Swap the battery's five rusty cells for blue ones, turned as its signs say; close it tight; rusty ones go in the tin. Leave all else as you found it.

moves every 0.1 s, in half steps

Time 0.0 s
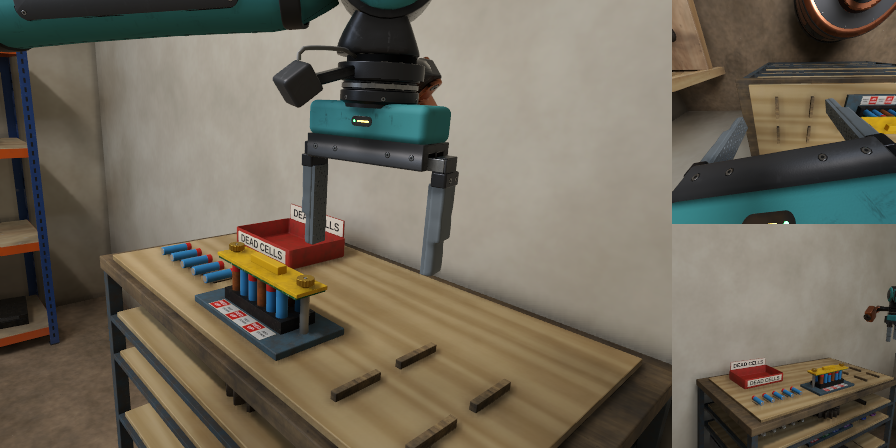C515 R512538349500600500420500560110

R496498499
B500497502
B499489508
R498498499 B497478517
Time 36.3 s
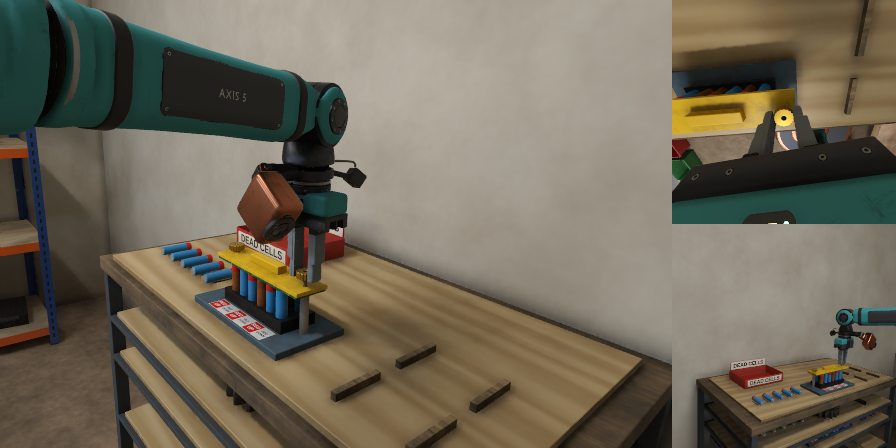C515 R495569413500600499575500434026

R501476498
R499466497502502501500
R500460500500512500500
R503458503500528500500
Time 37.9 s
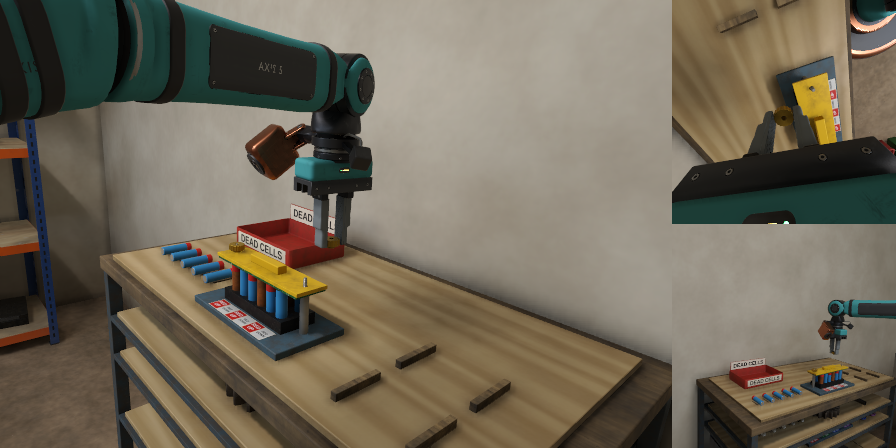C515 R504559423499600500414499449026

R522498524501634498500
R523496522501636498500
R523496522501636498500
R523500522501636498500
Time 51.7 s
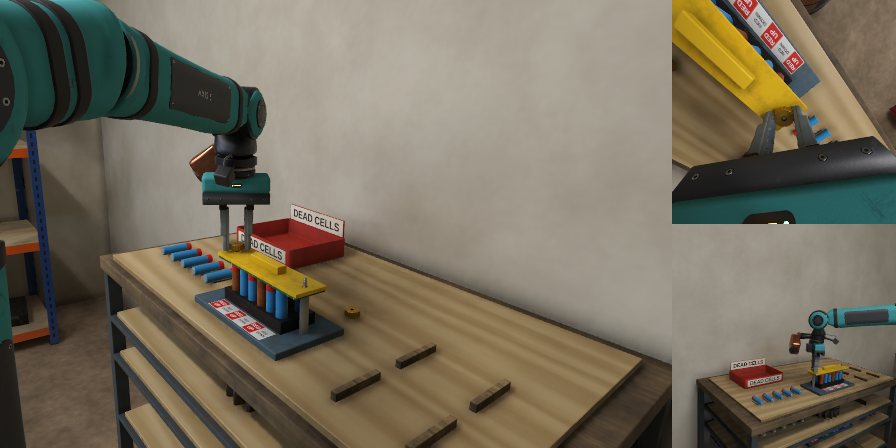C515 R463571450500600500404500471026

R499498497500346500500
R499498497500346500500
R499498497500346500500
R499498497500346500500
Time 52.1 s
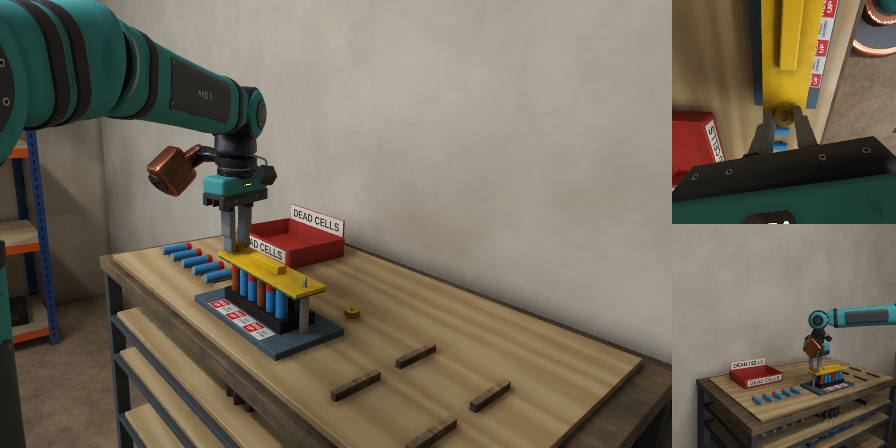C515 R463571450500600500455500410026

R499498497500346500500
R499498497500346500500
R499498497500344500500
R499498497500344500500
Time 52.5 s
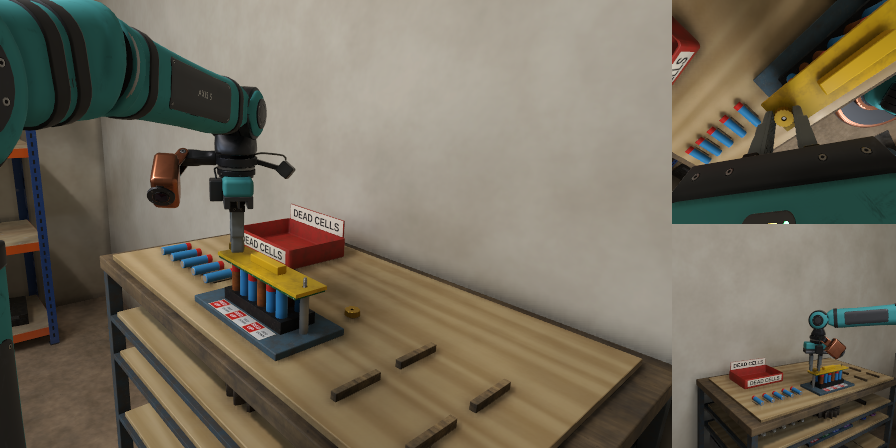C515 R463571450500600500534500406026

R499498497500344500500
R499498497500360500500
R499498497500400500500
hold
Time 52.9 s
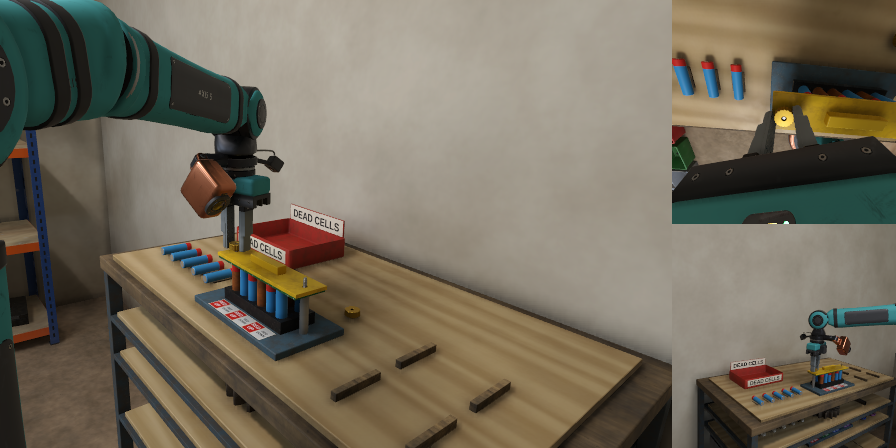C515 R463571450500600500589500455026

R499498497500476500500
hold
hold
hold
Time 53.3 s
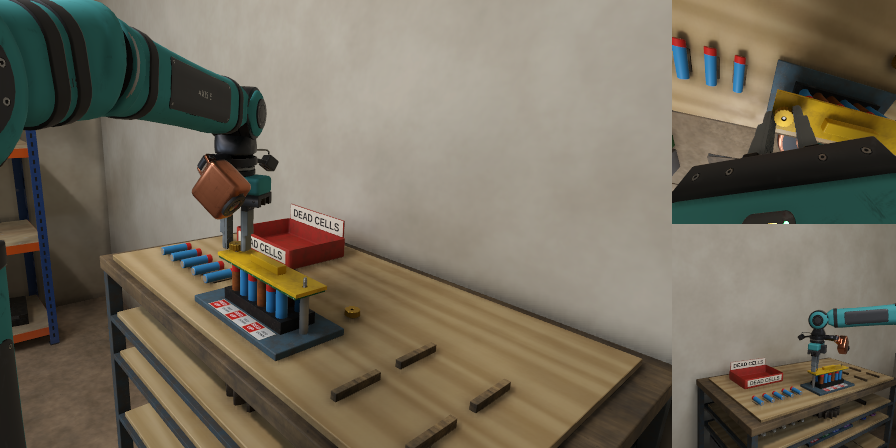C515 R463571450500600500594500465026

hold
R499498497500546500510
R499498497500592500500
R499498497500630500500
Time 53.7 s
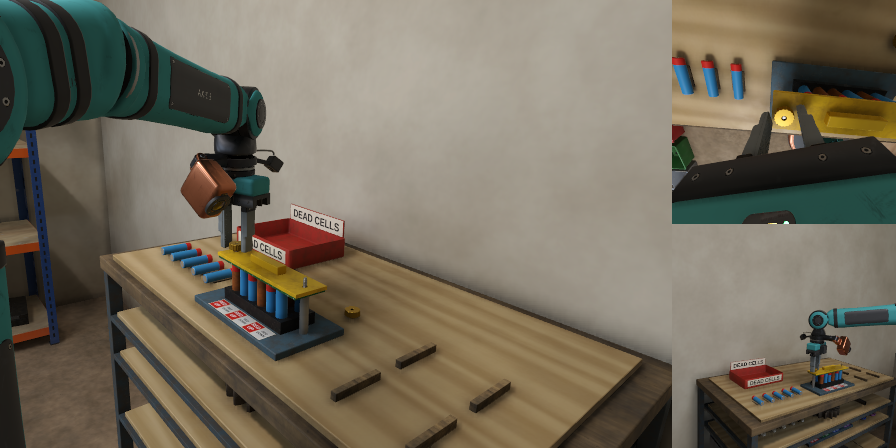C515 R463571450500600500582500442036

R499498497500646500500
R501498498500652500500
R501498498500654500500
R501498498502654501500
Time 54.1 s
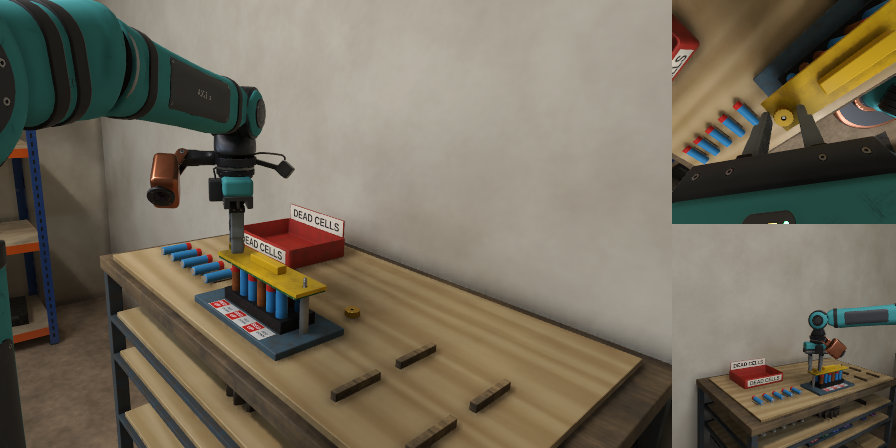C515 R463571450500600499516499401036

R498498499502654501500
R499496497502654501500
R499496497502656501500
R501498498500656500500
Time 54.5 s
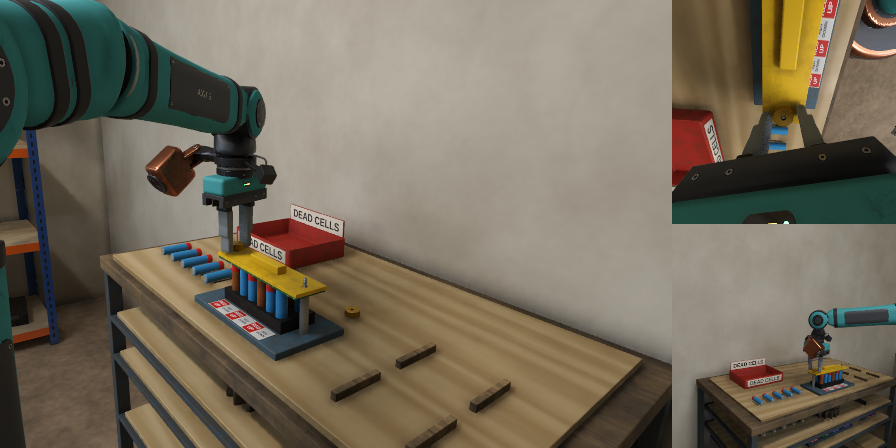C515 R463571450500600500439500421036

R501498498500654500500
R501498498500654500500
R499498497502654501500
R499498497503654499500
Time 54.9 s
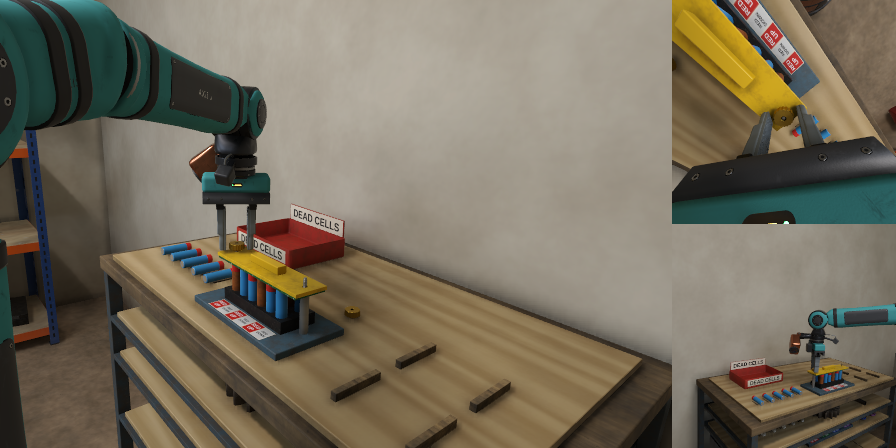C515 R463571450500600500401500490036

R499498497501654498500
R501498498501654498500
R500498500500654500500
R501498498500654500500
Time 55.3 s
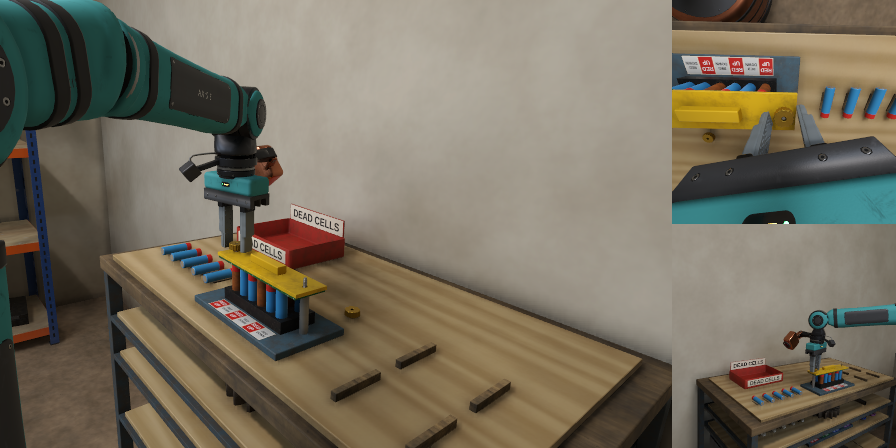C515 R463571450500600500424500565036

R499498497500656500500
R499498497501656498500
R499496497501654498500
R501496498501654498500
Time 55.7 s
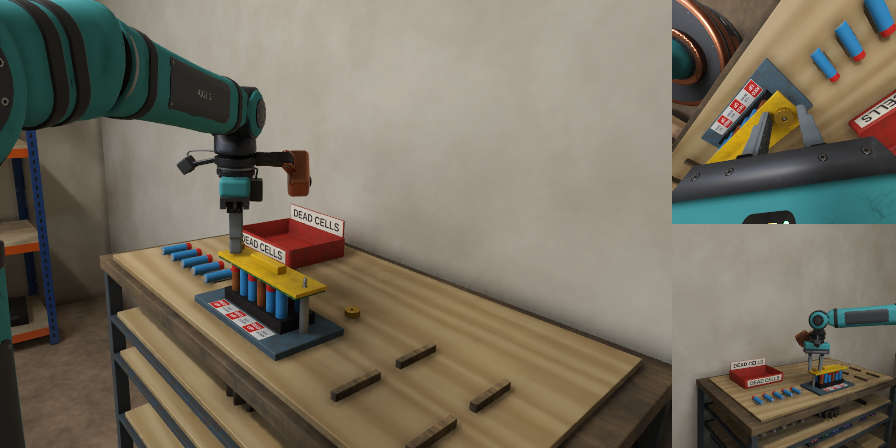C515 R463571450500600500495500600036

R501498498500654500500
R500498500500654500500
R498498499500654500484
R498498499500598500500
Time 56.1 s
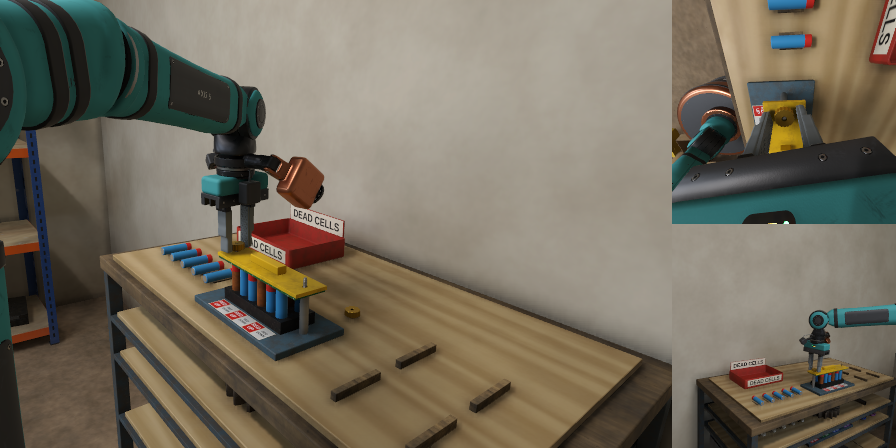C515 R463571450500600500569499572026

R499498497500510500500
R499498497498428499500
R499498497498376499500
R499498497498354499494
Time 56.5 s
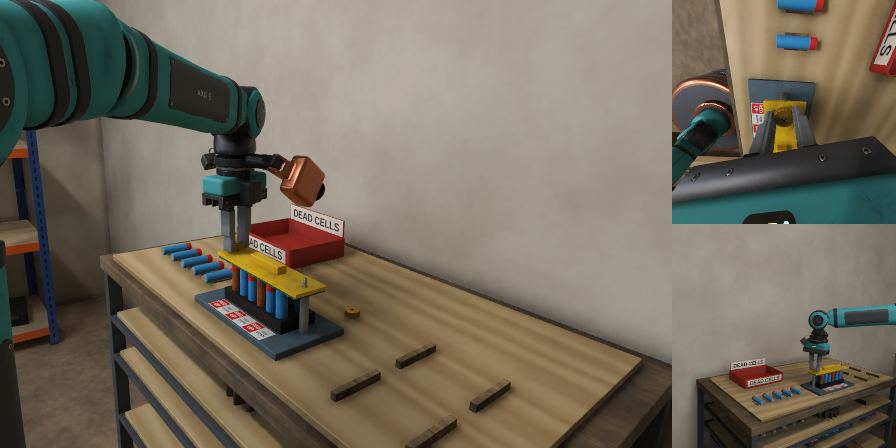C515 R463571450501600500545500589024

R499498497500348500500
R499498497499346502500
R499498497499346502500
R499498497499346502500
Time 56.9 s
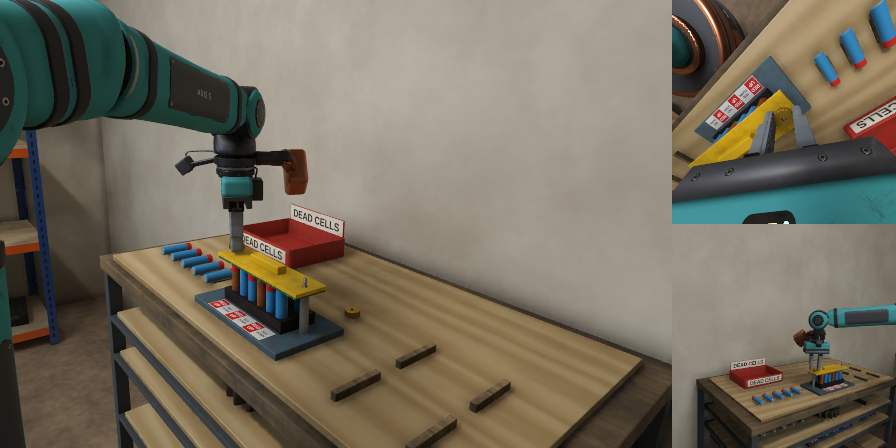C515 R463571450500600500466500594024

R499498497500346500500
R499498497500346500500
R499498497500346500500
R498498499500346500500
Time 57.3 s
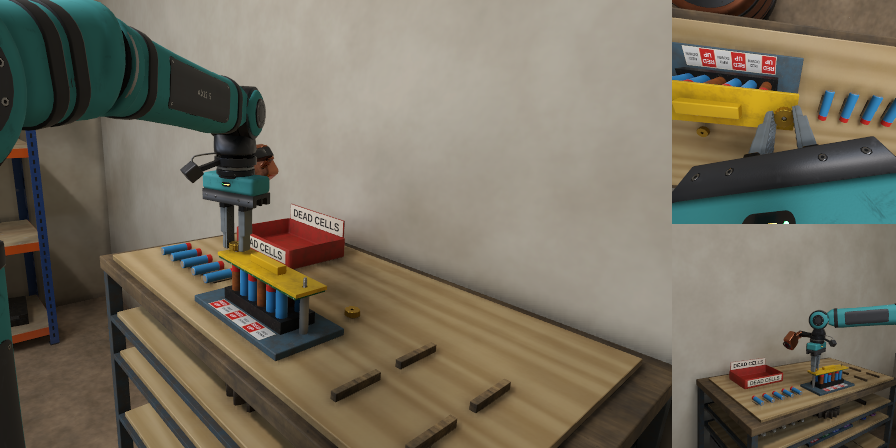C515 R463571450500600500409500541024

R498498499500346500500
R498498499500344500500
R498498499500344500500
R498498499500344500500
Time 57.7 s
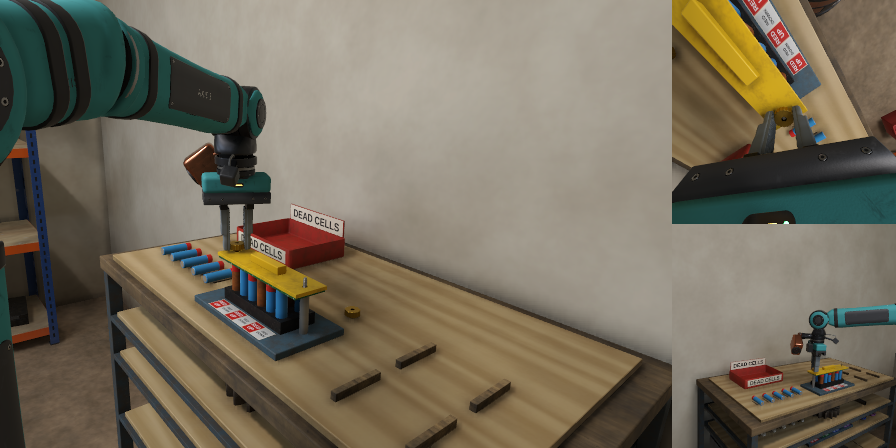C515 R463571450500600500408500461024

R498498499500346500500
R498498499500346500500
R498498499500346500500
R498498499500346500500
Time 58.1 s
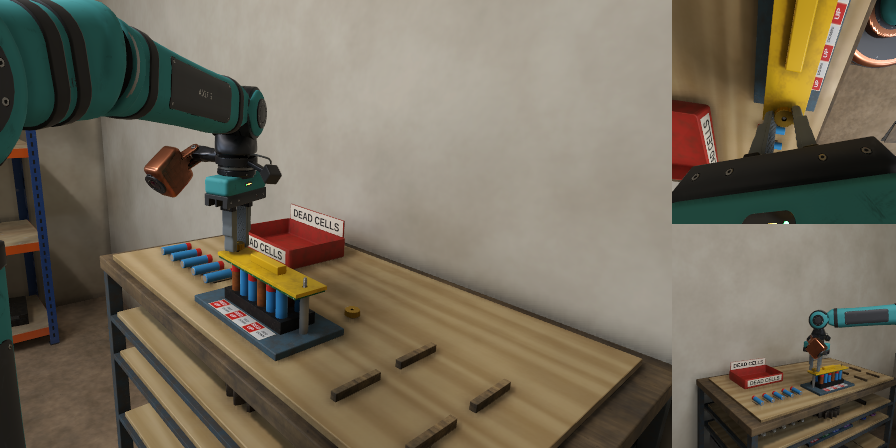C515 R463571450500600500465500406024

R498498499500346500500
R498498499500346500500
R497498497500346500500
R497498497500344500500
